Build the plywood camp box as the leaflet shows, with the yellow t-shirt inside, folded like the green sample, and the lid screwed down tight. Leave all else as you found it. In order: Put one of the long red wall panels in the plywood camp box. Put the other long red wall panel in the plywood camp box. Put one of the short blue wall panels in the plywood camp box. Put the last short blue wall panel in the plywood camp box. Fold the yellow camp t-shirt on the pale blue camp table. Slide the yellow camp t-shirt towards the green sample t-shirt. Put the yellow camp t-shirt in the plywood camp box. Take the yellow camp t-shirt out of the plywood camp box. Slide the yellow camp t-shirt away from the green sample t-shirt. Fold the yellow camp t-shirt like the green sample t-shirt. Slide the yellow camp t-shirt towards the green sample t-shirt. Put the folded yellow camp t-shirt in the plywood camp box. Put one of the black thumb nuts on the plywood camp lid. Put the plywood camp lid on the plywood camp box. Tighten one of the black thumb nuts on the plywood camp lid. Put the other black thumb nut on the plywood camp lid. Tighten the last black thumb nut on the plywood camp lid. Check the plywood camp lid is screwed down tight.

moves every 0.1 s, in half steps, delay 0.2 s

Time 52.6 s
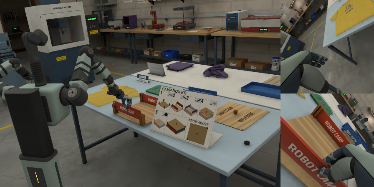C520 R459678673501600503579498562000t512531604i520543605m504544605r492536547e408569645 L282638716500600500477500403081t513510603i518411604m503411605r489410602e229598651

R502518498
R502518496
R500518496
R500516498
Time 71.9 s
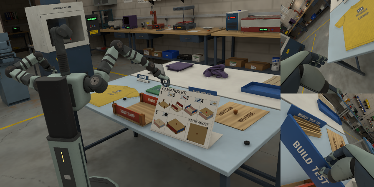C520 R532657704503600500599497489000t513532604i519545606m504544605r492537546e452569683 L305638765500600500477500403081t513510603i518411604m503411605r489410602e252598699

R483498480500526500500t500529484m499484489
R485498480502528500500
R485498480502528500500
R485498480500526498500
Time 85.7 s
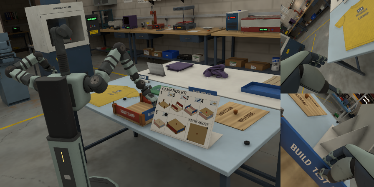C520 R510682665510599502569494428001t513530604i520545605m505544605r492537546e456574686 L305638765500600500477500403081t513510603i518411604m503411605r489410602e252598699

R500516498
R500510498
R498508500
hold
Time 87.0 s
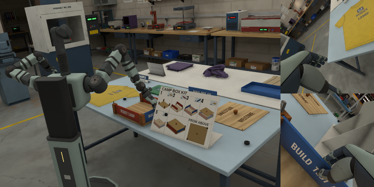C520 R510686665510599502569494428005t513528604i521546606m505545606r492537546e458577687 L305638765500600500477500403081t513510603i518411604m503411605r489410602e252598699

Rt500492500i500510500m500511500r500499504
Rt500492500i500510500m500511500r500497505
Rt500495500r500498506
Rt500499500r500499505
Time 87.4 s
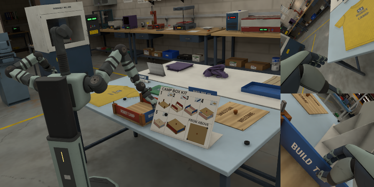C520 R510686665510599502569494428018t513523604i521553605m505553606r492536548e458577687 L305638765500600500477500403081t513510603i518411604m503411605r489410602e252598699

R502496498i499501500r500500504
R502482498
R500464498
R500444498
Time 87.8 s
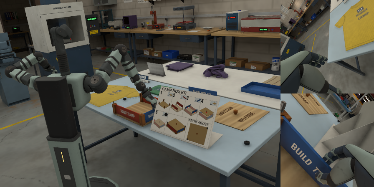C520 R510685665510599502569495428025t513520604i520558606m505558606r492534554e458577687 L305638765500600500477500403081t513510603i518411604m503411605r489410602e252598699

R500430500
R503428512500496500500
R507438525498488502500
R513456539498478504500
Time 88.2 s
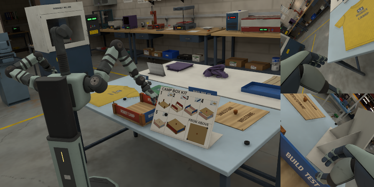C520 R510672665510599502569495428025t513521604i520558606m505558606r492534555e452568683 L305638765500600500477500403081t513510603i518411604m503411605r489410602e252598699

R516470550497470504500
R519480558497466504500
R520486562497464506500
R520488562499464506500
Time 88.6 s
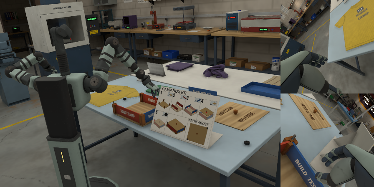C520 R513663675507600502581495442025t513521604i520558606m505558606r492534555e446563680 L305638765500600500477500403081t513510603i518411604m503411605r489410602e252598699

R520488564499464506500
R522488562497464504500
R523490558497464504500
R524492549498464504500
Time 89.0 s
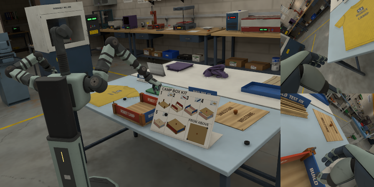C520 R517661689502600501594498466025t513521604i520558606m505558606r492534555e445563680 L305638765500600500477500403081t513510603i518411604m503411605r489410602e252598699

R522496536500466502500
R521498528502464500500
R521498526502464500500
R523498523500464500500
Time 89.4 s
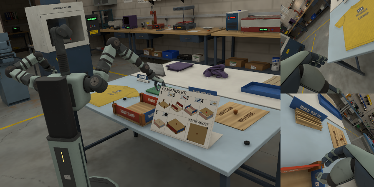C520 R522659699500600500600500492025t513521604i520558606m505558606r492534555e448564680 L305638765500600500477500403081t513510603i518411604m503411605r489410602e252598699

R523498523500464500500
R523500523500464500500
R525498523502464500500
R525498521502464500500
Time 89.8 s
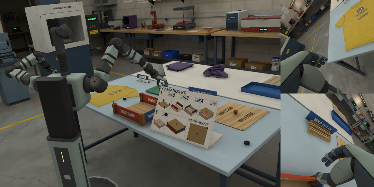C520 R527659705500600500598500520025t513521604i520558606m505558606r492534555e452565677 L305638765500600500477500403081t513510603i518411604m503411605r489410602e252598699

R525500521500464500500
R525500521500464500500
R523500523500464500500
R523498525500464500500
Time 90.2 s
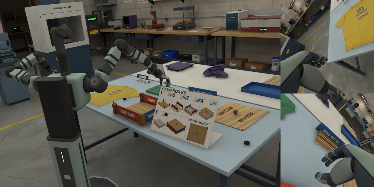C520 R532659710500600500589500546025t513521604i520558606m505558606r492534555e459567674 L305638765500600500477500403081t513510603i518411604m503411605r489410602e252598699

R523498523502466500500
R518500518502472502500
R513500510500480500500
R507498505500490500500
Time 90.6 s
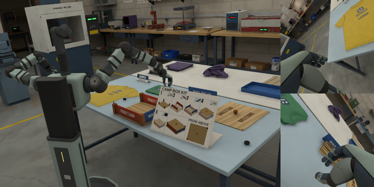C520 R537659716500600500574500567025t513521604i520558606m505558606r492534555e466572672 L305638765500600500477500403081t513510603i518411604m503411605r489410602e252598699

hold
hold
hold
hold
hold
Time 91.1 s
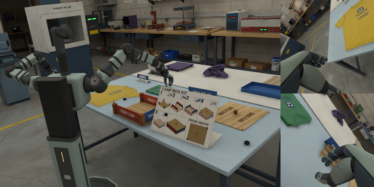C520 R539659717500600500569500572025t513521604i520558606m505558606r492534555e469574671 L305638765500600500477500403081t513510603i518411604m503411605r489410602e252598699

R498498498
hold
R498496498
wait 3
B502497500
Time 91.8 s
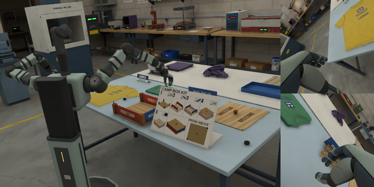C520 R538659717500600500569500572025t513521604i520558606m505558606r492534555e469574671 L305638765500600500477500403081t513510603i518411604m503411605r489410602e252598699

B507490500
B514479500
B522468500
B528460500
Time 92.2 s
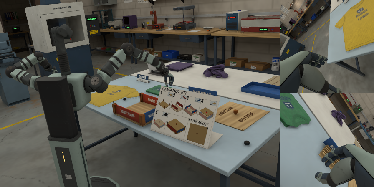C520 R540658718500600500569500572025t513521604i520558606m505558606r492534555e471574671 L307638765500600500477500403081t513510603i518411604m503411605r489410602e254598700

B533453500
B536449501
B536449501
B534451500
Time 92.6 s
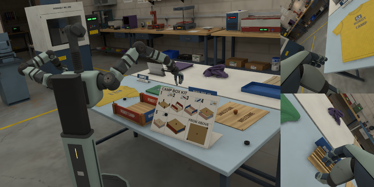C520 R563659725500600500569500572025t513521604i520558606m505558606r492534555e490575678 L330638773500600500477500403081t513510603i518411604m503411605r489410602e273598706

B531455500
B528460500
B522468500
B515479500
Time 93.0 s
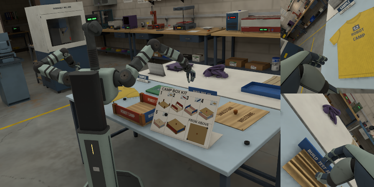C520 R587659734499600500569500572025t513521604i520558606m505558606r492534555e515574686 L354638781499600500477500403081t513510603i518411604m503411605r489410602e298598714

B507490500
hold
hold
hold
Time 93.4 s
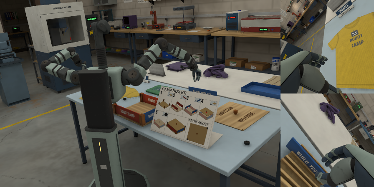C520 R596660737499600500569501572025t513521604i520558606m505558606r492534555e526573690 L363638784499600500477499403081t513510603i518411604m503411605r489410602e309599718

hold
hold
hold
hold
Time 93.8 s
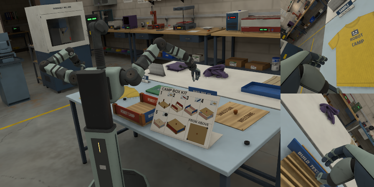C520 R595659736500600500569500572025t513521604i520558606m505558606r492534555e526574690 L362638784500600500477500403081t513510603i518411604m503411605r489410602e309598718

hold
R506500501
R521506508
R536514516
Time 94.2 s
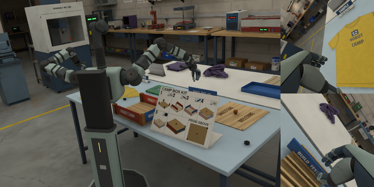C520 R595659736500600500569500572025t513521604i520558606m505558606r492534555e526574690 L362638784500600500477500403081t513510603i518411604m503411605r489410602e309598718

R545516519
R545516519
R542518517
R532530512
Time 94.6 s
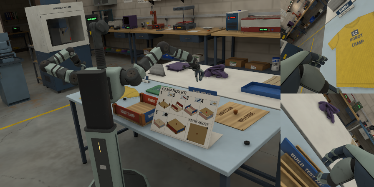C520 R604662740499600500569501572025t513521604i520558606m505558606r492534555e531581691 L362638784500600500477500403081t513510603i518411604m503411605r489410602e309598718

R519540506
R508538501
R502528500
R498514498
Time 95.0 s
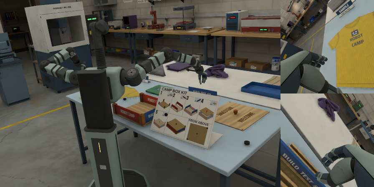C520 R610669743500600499569501572025t513521604i520558606m505558606r492534555e536592693 L362638784500600500477500403081t513510603i518411604m503411605r489410602e309598718

hold
R498498498
hold
hold
R498506498
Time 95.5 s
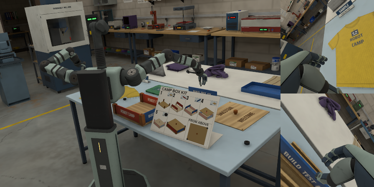C520 R610672743500600500569500572025t513521604i520558606m505558606r492534555e537595693 L362638784500600500477500403081t513510603i518411604m503411605r489410602e309598718

R498518498
R500528498502502500500
R500536498
R498540498
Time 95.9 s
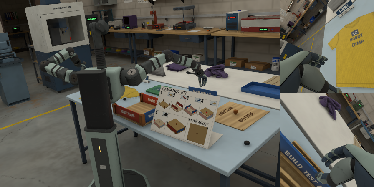C520 R610675743500600500569500572025t513521604i520558606m505558606r492534555e538596693 L362638784500600500477500403081t513510603i518411604m503411605r489410602e309598718

R498540498
R498532498500502498500
R498522496
R498508498
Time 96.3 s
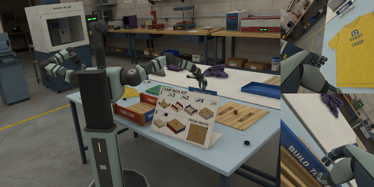C520 R610684743500600500570500572025t513521604i520558606m505558606r492534555e539602694 L362638784500600500477500403081t513510603i518411604m503411605r489410602e309598718

hold
hold
Rt500502500i500497500m500498500
Rt500505500i500494500m500494500
hold
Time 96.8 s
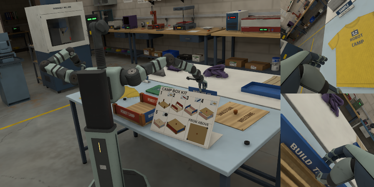C520 R610686743501600500570499571025t513521604i520558606m505558606r492534555e539603695 L362638784500600500477500403081t513510603i518411604m503411605r489410602e309598718

Rt500504500i500494500m500494500
Rt500504500i500494500m500494500
Rt500504500i500494500m500494500
Rt500504500i500494499m500494499
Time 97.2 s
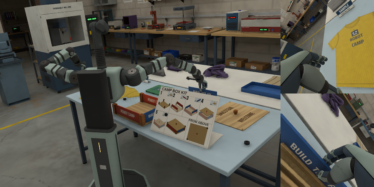C520 R610686743501600500570499571013t513526604i520551606m505551606r492534555e539603695 L362638784500600500477500403081t513510603i518411604m503411605r489410602e309598718

Rt500504500i500493499m500494499
Rt500504500
Rt500504498i500498499m500498499
Rt501510496i499497498m500497498r500500498
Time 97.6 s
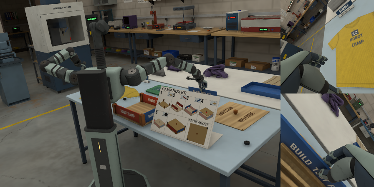C520 R610686743501600500570499571003t513529605i520545606m505545606r492534555e539603695 L362638784500600500477500403081t513510603i518411604m503411605r489410602e309598718

Rt501515494i498495497m499495496
Rt501514495r500500498
Ri498493498m499493497r500500498
Rr500500498
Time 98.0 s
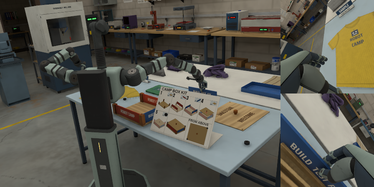C520 R610686743501600500570499571002t513531604i520545605m505545605r492534553e539603695 L362638784500600500477500403081t513510603i518411604m503411605r489410602e309598718

Rr500500498
hold
R498496498r500500498
R498488498
R498476498
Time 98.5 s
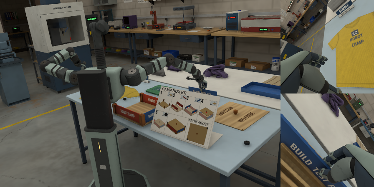C520 R610686743501600500570499571001t513530604i519544605m505544605r492534551e539603695 L362638784500600500477500403081t513510603i518411604m503411605r489410602e309598718

R498462498r500501498
R498450498
R498446498
R498446498500498502500
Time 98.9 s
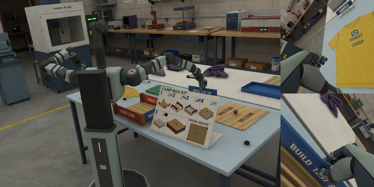C520 R610681743501600500570499571001t513530604i519544605m505544605r492534549e538600694 L362638784500600500477500403081t513510603i518411604m503411605r489410602e309598718

R498450498m500494497r500501499
R498450498
R498448498
R498448498498500500500
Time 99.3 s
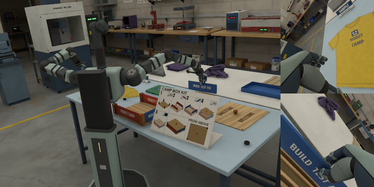C520 R610671743500600500570500572001t513530604i519544606m505544605r492535548e537594693 L362638784500600500477500403081t513510603i518411604m503411605r489410602e309598718

R498456498
R500468498
R500484498
hold
